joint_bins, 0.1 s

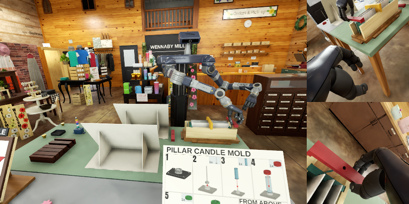R joints 8 86 -111 63 88 -31 -10, 601 60 991, 21 -10 -97, 42 91 0, 22, tips 14 28 125, 24 65 126, 6 65 125, -10 43 56, -22 42 51. L joints 87 51 -70 71 97 -93 -68, 391 388 980, -11 -32 -94, -62 76 -19, 38, tips 15 -21 124, 24 -73 125, 6 -73 125, -10 -41 66, -22 -39 60. Torso joints 698. Base. Camera 1290 -734 1446, -91 28 -30, 30 95 -3

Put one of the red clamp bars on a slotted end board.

128 127 129 127 129 129 128 18 129 128 128 128 128 128 128 128 128 128 128 128 128 128 128 128 128 128 128 128 128 128 100 128 128 128 128 128 128 128 128 128 128 128 128 128 128 128 128 128 128 128
